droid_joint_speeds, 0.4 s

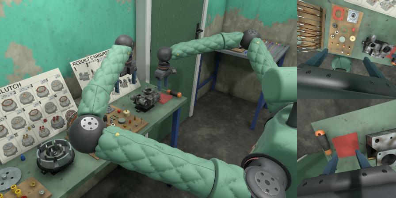R joints 125 46 -122 103 -69 80 -131, 775 -262 923, 0 -1 -100, 0 100 -1, 55. L joints 108 31 -85 93 -74 103 -115, 779 60 1060, 0 0 -100, 0 -100 0, 110. Torso joints 452. Base. Camera 49 835 1626, 52 -68 -52, -79 -61 2

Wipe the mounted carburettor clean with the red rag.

[-0.13, 0.01, -0.06, 0.06, -0.13, -0.15, 0.05, 0.50, 0.00, 0.00, 0.00, 0.00, 0.00, 0.00, 0.00, 0.00, 0.001, 0.000, 0.000, 0.000]
